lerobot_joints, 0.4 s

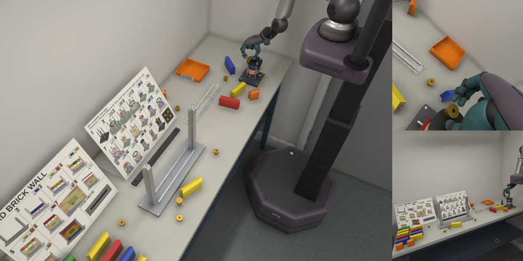R joints 41 69 17 121 -17 -37 -31, 428 -77 157, 0 0 -100, 99 13 0, 30, tips 15 24 124, 24 70 125, 6 69 125, -10 40 66, -22 39 59. Torso joints 978. Base. Camera -60 1315 1258, 33 -56 -76, -86 -51 0
{"j1.pos": 41.4, "j2.pos": 69.3, "j3.pos": 17.2, "j4.pos": 120.7, "j5.pos": -16.6, "j6.pos": -37.0, "j7.pos": -31.1, "grip.pos": 31, "thumb_x.pos": 14.8, "thumb_y.pos": 24.3, "thumb_z.pos": 124.0, "index_x.pos": 23.7, "index_y.pos": 69.6, "index_z.pos": 124.9, "middle_x.pos": 6.4, "middle_y.pos": 69.1, "middle_z.pos": 124.9, "ring_x.pos": -9.8, "ring_y.pos": 40.1, "ring_z.pos": 65.8, "little_x.pos": -21.5, "little_y.pos": 38.8, "little_z.pos": 59.3, "t1.pos": 978.3, "forward.pos": 0.0, "left.pos": 0.0, "turn_left.pos": 0.0}

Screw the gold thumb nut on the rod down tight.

{"j1.pos": 41.2, "j2.pos": 70.5, "j3.pos": 16.9, "j4.pos": 120.1, "j5.pos": -16.6, "j6.pos": -37.7, "j7.pos": -31.2, "grip.pos": 21, "thumb_x.pos": 15.3, "thumb_y.pos": 29.8, "thumb_z.pos": 124.2, "index_x.pos": 23.7, "index_y.pos": 65.7, "index_z.pos": 124.9, "middle_x.pos": 6.4, "middle_y.pos": 63.3, "middle_z.pos": 125.4, "ring_x.pos": -9.9, "ring_y.pos": 40.3, "ring_z.pos": 65.2, "little_x.pos": -21.3, "little_y.pos": 38.8, "little_z.pos": 59.3, "t1.pos": 978.3, "forward.pos": 0.1, "left.pos": -0.1, "turn_left.pos": 0.0}
